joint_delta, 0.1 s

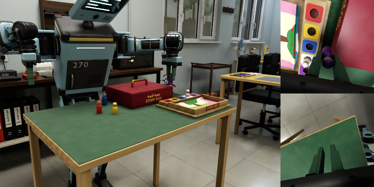R joints 118 67 -75 109 94 -102 -48, 470 -364 172, 0 1 -100, -100 -1 0, 15. L joints 124 61 -88 102 93 -95 -39, 508 350 141, -1 -1 -100, -98 -18 1, 25. Torso joints 360. Base. Camera 1509 -438 343, -84 49 -23, 50 86 1

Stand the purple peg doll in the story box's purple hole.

R502500501500501498500500 L513529480437494505408492 T499 B500500500
